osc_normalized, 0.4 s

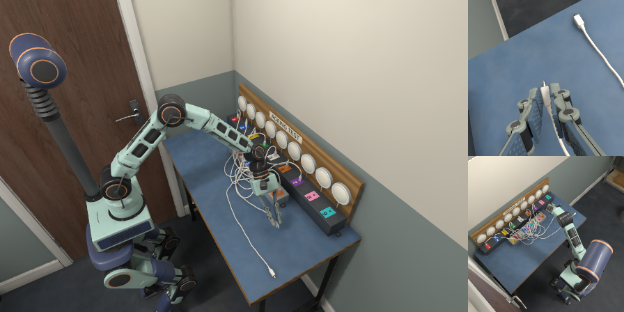R 537 -329 94, 0 -61 -79, -98 15 -11, 12. Base. Camera 117 -855 1024, 32 67 -66, 89 -46 -4

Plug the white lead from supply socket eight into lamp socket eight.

[0.164, 0.018, 0.466, 0.356, -0.202, -0.197, 1.00, 0.000, 0.000, 0.000]
